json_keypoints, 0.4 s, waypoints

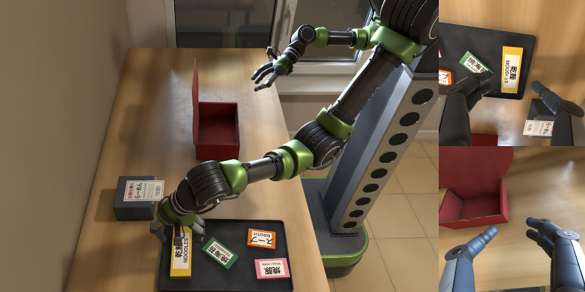R 344 -138 149, 72 2 -70, -6 -99 -9, 47, tips 0 -33 145, 12 32 146, -12 32 147. L 622 495 128, 0 0 -100, 100 -2 0, 65, tips 0 41 145, 12 -40 146, -12 -41 147. Base. Camera 568 948 928, -6 -69 -72, -100 5 3
{"right": {"points": [258.3, -140.9, 232.4, 346.1, -105.0, 151.5, 342.2, -171.9, 145.6], "thumb": [0.0, -32.8, 145.4], "index": [11.5, 31.8, 146.4], "middle": [-11.5, 31.5, 146.7]}, "left": {"points": [621.6, 495.2, 248.3, 664.5, 493.8, 128.5, 579.8, 495.7, 128.1], "thumb": [0.0, 41.3, 145.4], "index": [11.5, -40.4, 146.3], "middle": [-11.5, -40.5, 146.7]}, "base": [0.0, 0.0, 0.000]}

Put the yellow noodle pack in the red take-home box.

{"right": {"points": [258.8, -140.1, 232.4, 346.4, -104.3, 151.4, 342.8, -170.8, 145.7], "thumb": [0.0, -31.9, 145.4], "index": [11.5, 31.1, 146.4], "middle": [-11.5, 31.9, 146.7]}, "left": {"points": [620.4, 474.3, 164.6, 662.9, 473.2, 44.7, 578.7, 475.9, 44.5], "thumb": [0.0, 42.4, 145.2], "index": [11.5, -40.0, 146.0], "middle": [-11.5, -40.2, 146.6]}}
